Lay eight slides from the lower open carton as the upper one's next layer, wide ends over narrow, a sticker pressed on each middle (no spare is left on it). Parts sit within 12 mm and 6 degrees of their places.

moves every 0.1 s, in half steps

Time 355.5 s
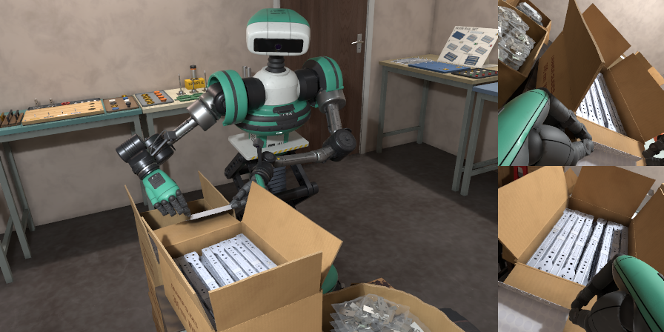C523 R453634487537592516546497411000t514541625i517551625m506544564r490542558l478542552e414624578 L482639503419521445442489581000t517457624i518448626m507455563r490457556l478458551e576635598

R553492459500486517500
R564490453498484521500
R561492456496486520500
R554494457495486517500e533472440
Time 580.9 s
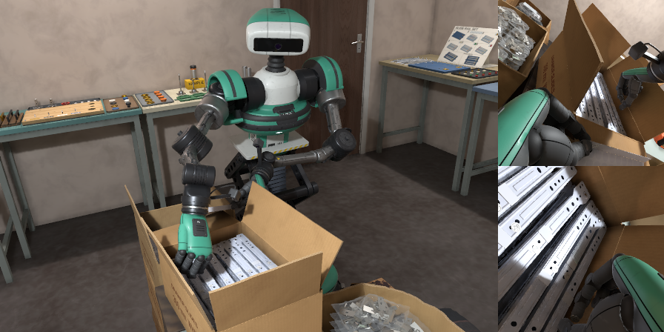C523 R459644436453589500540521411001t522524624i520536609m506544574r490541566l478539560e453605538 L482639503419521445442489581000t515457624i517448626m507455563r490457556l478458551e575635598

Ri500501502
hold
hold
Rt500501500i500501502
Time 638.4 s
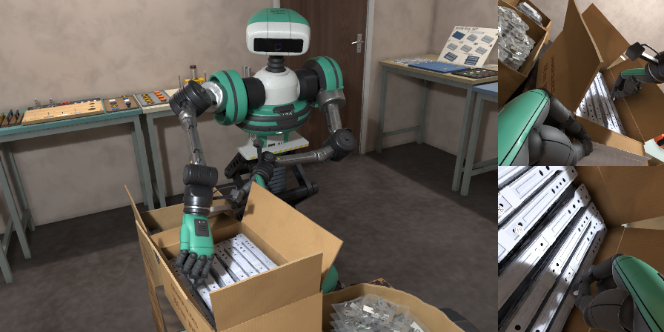C523 R459646438454589500539520410000t522569607i523576628m506544574r490541566l479539560e455572537 L482639503419521445442489581000t515457624i517448625m507455563r490457556l478458551e576635598

hold
Rt500504497i499495499
Rt497493506i499495499
Rt497492506i499495499
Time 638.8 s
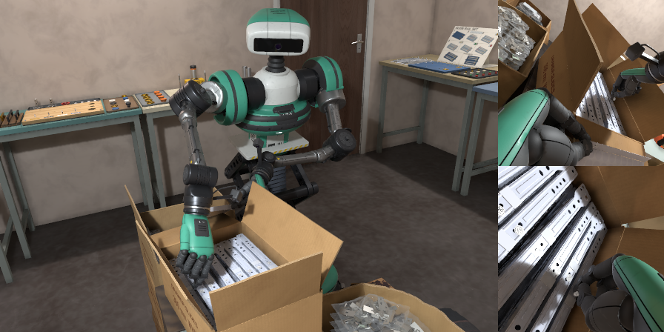C523 R459646438454589500539520410000t522568608i522574628m506544574r490541566l478539560e455572537 L482639503419521445442489581000t515457624i517448625m507455563r490457556l478458551e576635598

Rt497492506i500496500
Rt498495504i500497500
Rt499496503i500497500
Ri500496500
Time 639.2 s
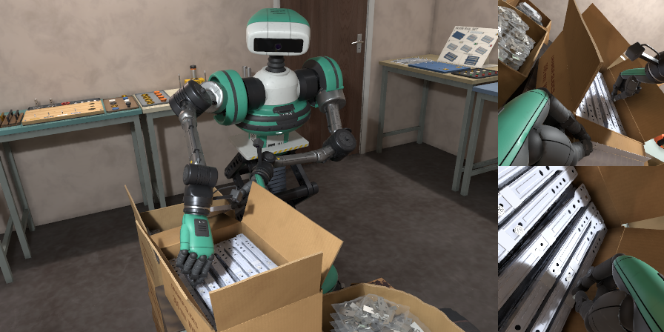C523 R459646438454589500539520410000t519559615i522569628m506544574r490541566l478539560e455572537 L482639503419521445442489581000t515457624i517448625m507455563r490457556l478458551e576635598

hold
Ri500496500
Ri500495499
Rt500501500i500495499
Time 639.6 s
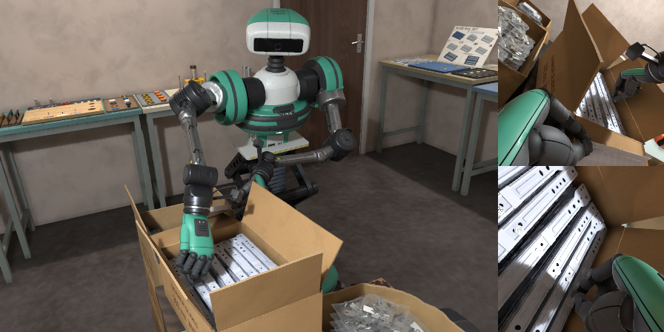C523 R459646438454589500539520410000t519557616i522566628m506544574r490541566l478539560e455572537 L482639503419521445442489581000t515457624i517448625m507455563r490457556l478458551e576635598

Rt500504499i499495499
Ri499495499
hold
Rt500503499i499498499
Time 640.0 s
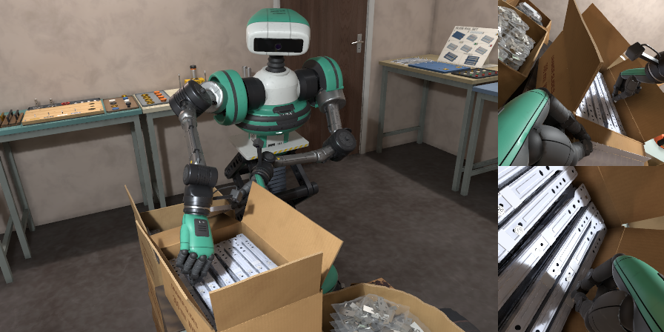C523 R459646438454589500539520410000t519558616i522565627m506544574r490541566l478539560e455572537 L482639503419521445442489581000t515457624i517448625m507455563r490457556l478458551e576635598

Rt500502500i499496499
Rt500501500
Rt501498501
Rt501496502
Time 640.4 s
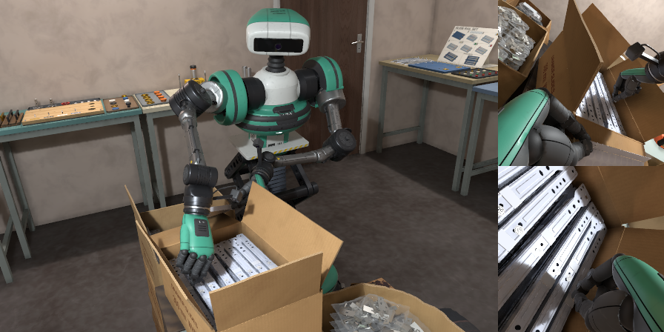C523 R459646438454589500539520410000t519558617i521565627m506544574r490541566l478539560e455572537 L482639503419521445442489581000t515457624i517448625m507455563r490457556l478458551e576635598

Rt501495502
Rt501495502
hold
hold
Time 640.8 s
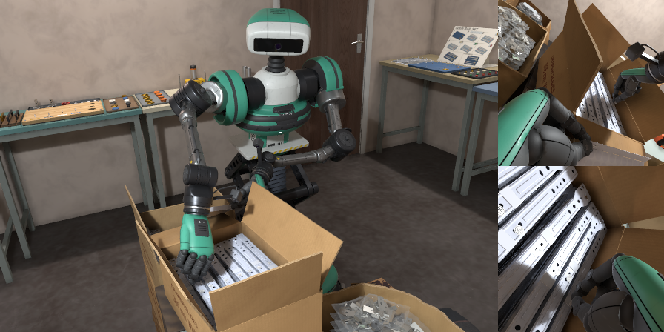C523 R459646438454589500539520410000t519553619i521562627m506544574r490541566l478539560e455572537 L482639503419521445442489581000t515457624i517448625m507455563r490457556l478458551e576635598

Rt500506497
Rt499509495i500498499 Lt502475489
Rt498510495i500497499
Rt498508495
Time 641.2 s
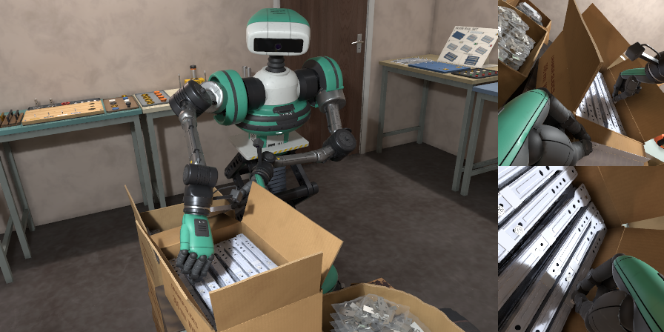C523 R459646438454589500539520410000t518558617i521563627m506544574r490541566l478539560e455572537 L482639503419521445442489581000t515457624i517448626m507455563r490457556l478458551e576635598

Rt498506497i499496499
Rt501508495
Rt503508495
Rt503504497
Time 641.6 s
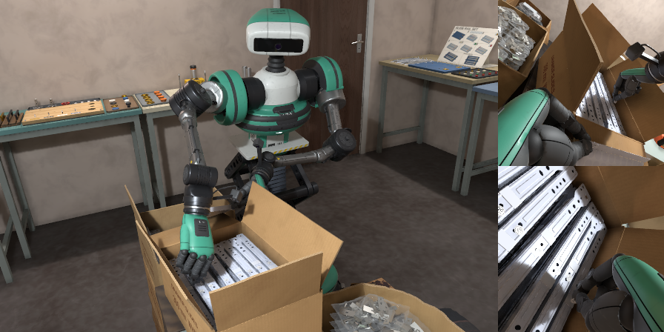C523 R459646438454589500539520410000t517559616i520565627m506544574r490541566l478539560e455572537 L482639503419521445442489581000t515457624i517448626m507455563r490457556l478458551e576635598

Rt503503498i500494499
hold
hold
Rt502503498
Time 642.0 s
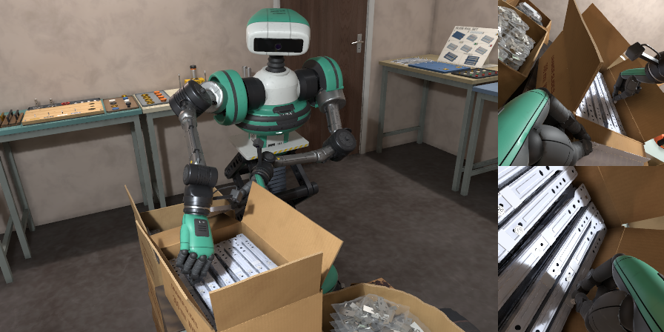C523 R459646438454589500539520410000t518558616i521565627m506544574r490541566l478539560e455572537 L482639503419521445442489581000t515457624i517448626m507455563r490457556l478458551e576635598

hold
hold
hold
hold
hold
hold
hold
hold
Lt503476488
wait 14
R500500500
R501504498493500497500
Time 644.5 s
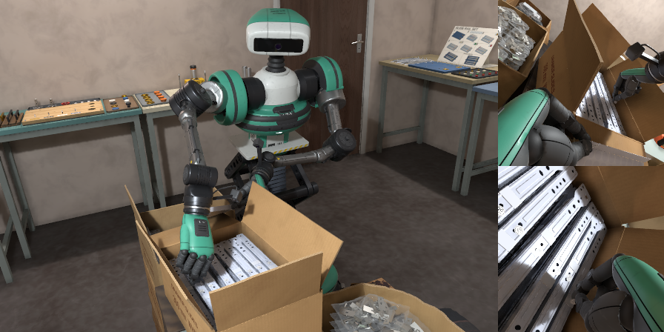C523 R459646438454589500539520410000t518558616i521564627m506544574r490541566l478539560e455572537 L482639503419521445442489581000t515457624i517448626m507455563r490457556l478458551e576635598

R501506496485500494500
R499508497476500490500
R498510499468500487500
R500508500468500487500e491468511
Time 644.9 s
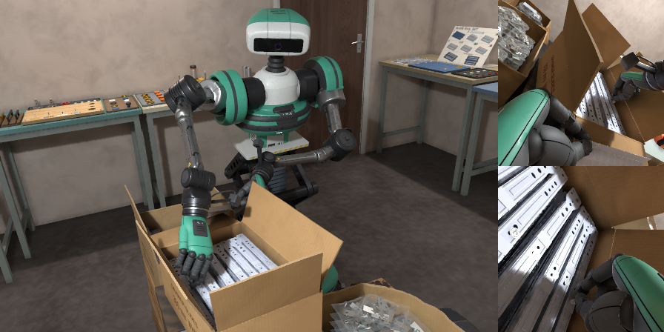C523 R459649436460590485540503408000t518558616i521564627m506544574r490541566l478539560e451567539 L482639503419520445442489581000t515457624i517448626m507455563r490457556l478458551e576635598

R501504498474500490500e498476510
R501504498478500489500
R500508500480500490500
R501512503482500491500
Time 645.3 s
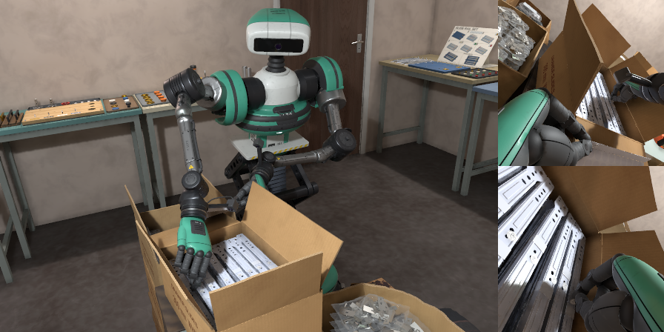C523 R460650436466589470540485410000t518558616i521564627m506544574r490541566l478539560e450564541 L483639503419520445442489581000t515457624i517448626m507455563r490457556l478458551e576635598

R498508499480500490500
R495506496478500489500
R497506492478500491500
R497506492478502491500
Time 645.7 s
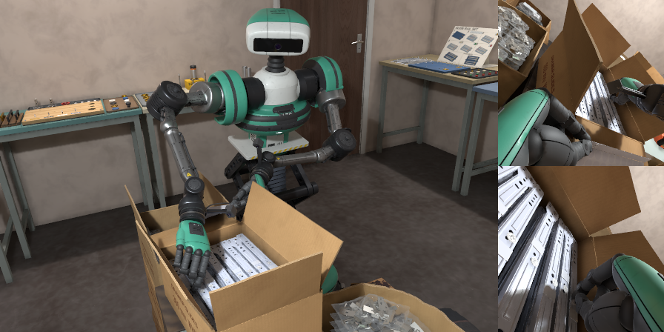C523 R461651435473586457539469413000t518558616i520564627m506544574r490541566l478539560e436574544 L482639503419521445442489581000t515457624i517448626m507455563r490457556l478458551e576635598

R496506494478502491500t502505498
R496504494480500492500e479532509
R496504494485500494500t503504499
R497502497491500496500t503504498
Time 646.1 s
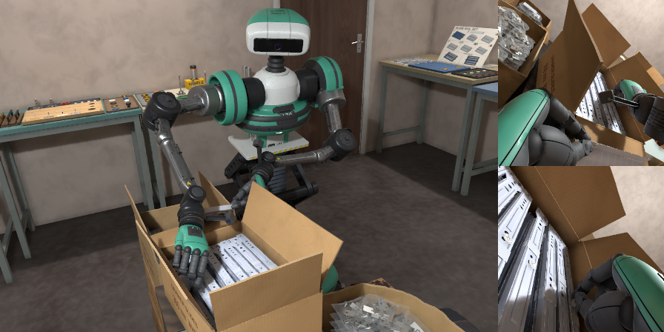C523 R461652433478581446536455418000t519559616i520565627m506544574r490541566l478539560e431582546 L482639503419521445442489581000t515457624i517448626m507455563r490457556l478458551e576635598

Rt502503498
Rt501503498
hold
Lt504476489
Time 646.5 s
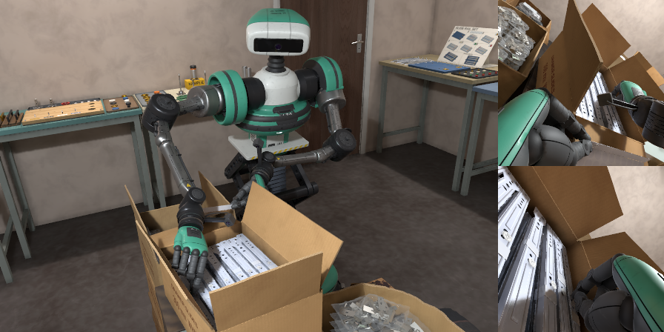C523 R460652433478580444536453419000t519559616i521566627m506544574r490541566l478539560e430583546 L482639503419521445442489581000t515457624i517448626m507455563r490457556l478458551e576635598

hold
R502498501
hold
Rt501503498
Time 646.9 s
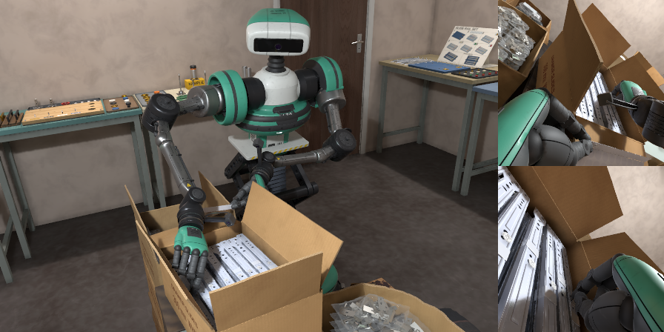C523 R461652433478580444536453419000t519559616i521566627m506544574r490541566l478539560e430583546 L482639503419521445442489581000t515457624i517448626m507455563r490457556l478458551e576635598

hold
hold
hold
Rt499496502
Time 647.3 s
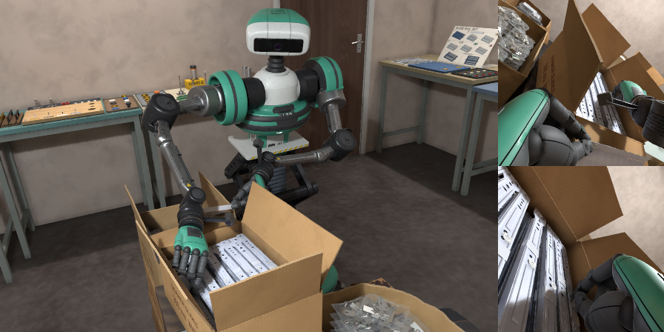C523 R461652433478580444536453419000t519559616i521566627m506544574r490541566l478539560e430583546 L482639503419521445442489581000t515457624i517448626m507455563r490457556l478458551e576635598

hold
hold
Rt500498501
hold
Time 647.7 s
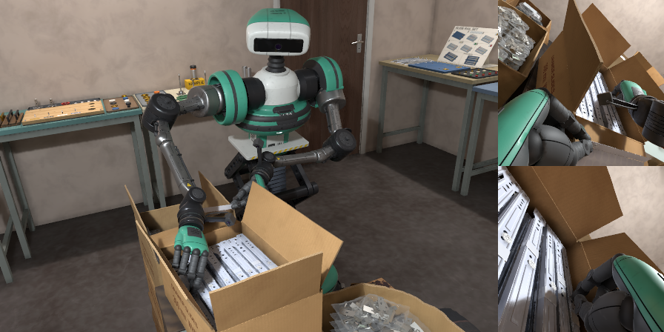C523 R461652433478580444536453419000t518556617i520564627m506544574r490541566l478539560e430583546 L482639503419520445442489581000t515457624i517448626m507455563r490457556l478458551e576635598

hold
hold
hold
hold
R500500500
